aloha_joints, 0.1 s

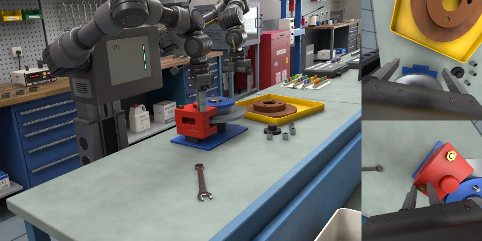R joints 116 0 -108 98 -68 23 136, 476 -2 146, 0 0 -100, -79 62 0, 26. L joints 125 48 -120 129 -74 16 73, 421 323 142, 0 0 -100, 100 -7 0, 110. Torso joints 711. Base. Camera 1210 -950 459, -63 72 -29, 76 64 -7
[2.180, 0.842, -2.094, 2.245, -1.284, 0.278, 1.272, 1.00, 2.022, -0.005, -1.890, 1.702, -1.192, 0.408, 2.380, 0.24, 0.711, 0.000, 0.000, 0.000]

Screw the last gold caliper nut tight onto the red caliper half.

[2.181, 0.841, -2.094, 2.244, -1.284, 0.279, 1.272, 1.00, 2.054, -0.015, -1.939, 1.712, -1.132, 0.429, 1.937, 0.24, 0.711, 0.000, 0.000, 0.000]
